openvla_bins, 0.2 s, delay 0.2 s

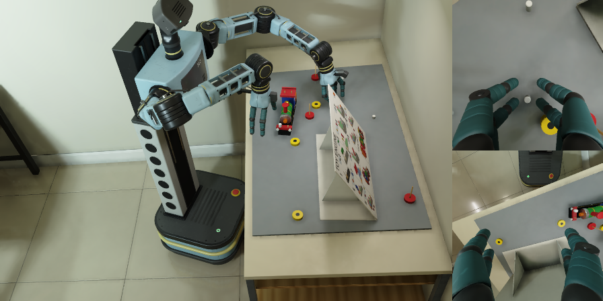R 128 -110 1654, 12 68 72, 36 -71 60, 112, tips 19 -66 131, 19 66 131, -19 66 131, -19 -66 131. L 464 -227 2042, 39 76 52, -58 64 -50, 27, tips 19 22 131, 19 -22 131, -19 -22 131, -19 22 131. Base. Camera 2213, -13 -68 -72

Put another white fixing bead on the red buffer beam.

128 128 128 128 128 128 255 128 128 128 128 128 128 128 128 128 128 128 128 129 129 129 128 128 128 27 128 125 128 128 130 128 128 131 128 128 126 128 128 128 128
